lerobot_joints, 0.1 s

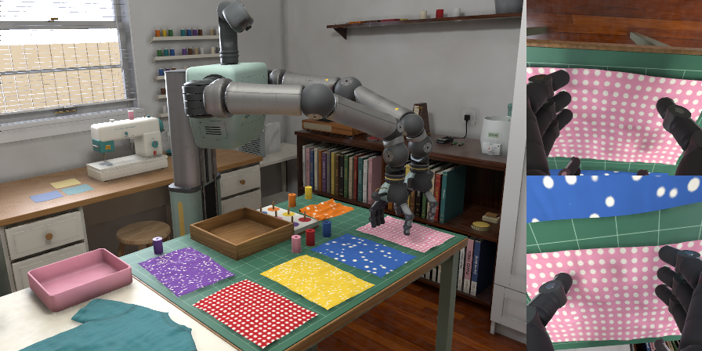R joints 92 1 -120 59 -65 17 -1, 618 -34 48, -1 0 -100, -89 46 1, 90, tips 0 -54 145, 23 53 147, 0 53 147, -23 52 147. L joints 90 -2 -129 39 -63 29 -69, 680 92 52, -1 0 -100, 89 -46 -1, 90, tips 0 55 145, 23 -53 147, 0 -53 146, -23 -53 147. Torso joints 754. Base. Camera 796 -1494 624, -37 89 -27, 92 38 -4
{"right_j1.pos": 91.8, "right_j2.pos": 0.8, "right_j3.pos": -119.9, "right_j4.pos": 58.7, "right_j5.pos": -65.2, "right_j6.pos": 17.0, "right_j7.pos": -1.3, "right_grip.pos": 71, "right_thumb_x.pos": 0.0, "right_thumb_y.pos": -54.5, "right_thumb_z.pos": 144.9, "right_index_x.pos": 23.0, "right_index_y.pos": 52.8, "right_index_z.pos": 146.6, "right_middle_x.pos": 0.0, "right_middle_y.pos": 52.9, "right_middle_z.pos": 146.6, "right_ring_x.pos": -23.0, "right_ring_y.pos": 52.5, "right_ring_z.pos": 146.7, "left_j1.pos": 90.3, "left_j2.pos": -2.4, "left_j3.pos": -128.7, "left_j4.pos": 39.3, "left_j5.pos": -63.4, "left_j6.pos": 29.5, "left_j7.pos": -68.6, "left_grip.pos": 71, "left_thumb_x.pos": 0.0, "left_thumb_y.pos": 54.6, "left_thumb_z.pos": 144.6, "left_index_x.pos": 23.0, "left_index_y.pos": -52.9, "left_index_z.pos": 146.9, "left_middle_x.pos": 0.0, "left_middle_y.pos": -53.0, "left_middle_z.pos": 146.3, "left_ring_x.pos": -23.0, "left_ring_y.pos": -53.2, "left_ring_z.pos": 146.6, "t1.pos": 753.8, "forward.pos": 0.0, "left.pos": 0.0, "turn_left.pos": 0.0}

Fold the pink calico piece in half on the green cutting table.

{"right_j1.pos": 90.7, "right_j2.pos": 0.2, "right_j3.pos": -120.5, "right_j4.pos": 57.0, "right_j5.pos": -64.4, "right_j6.pos": 17.0, "right_j7.pos": -2.1, "right_grip.pos": 71, "right_thumb_x.pos": 0.0, "right_thumb_y.pos": -54.9, "right_thumb_z.pos": 144.9, "right_index_x.pos": 23.0, "right_index_y.pos": 53.2, "right_index_z.pos": 146.6, "right_middle_x.pos": 0.0, "right_middle_y.pos": 53.3, "right_middle_z.pos": 146.6, "right_ring_x.pos": -23.0, "right_ring_y.pos": 52.9, "right_ring_z.pos": 146.7, "left_j1.pos": 88.1, "left_j2.pos": -4.7, "left_j3.pos": -130.8, "left_j4.pos": 34.7, "left_j5.pos": -62.3, "left_j6.pos": 31.2, "left_j7.pos": -69.2, "left_grip.pos": 71, "left_thumb_x.pos": 0.0, "left_thumb_y.pos": 55.1, "left_thumb_z.pos": 145.4, "left_index_x.pos": 23.0, "left_index_y.pos": -53.3, "left_index_z.pos": 146.9, "left_middle_x.pos": 0.0, "left_middle_y.pos": -53.3, "left_middle_z.pos": 146.7, "left_ring_x.pos": -23.0, "left_ring_y.pos": -53.0, "left_ring_z.pos": 146.8, "t1.pos": 753.9, "forward.pos": 0.0, "left.pos": 0.1, "turn_left.pos": 0.0}
